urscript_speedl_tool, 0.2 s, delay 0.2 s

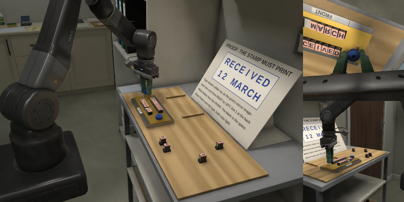R -23 488 1034, 0 100 -1, -67 1 74, 26. Base. Camera 554, 0 46 89, 100 0 0

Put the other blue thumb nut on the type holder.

speedl(in_tool([0.000, 0.002, -0.001, -0.01, 0.01, -0.04]), a=5)
rq_move(217)
set_base([0.000, 0.000, 0.00])
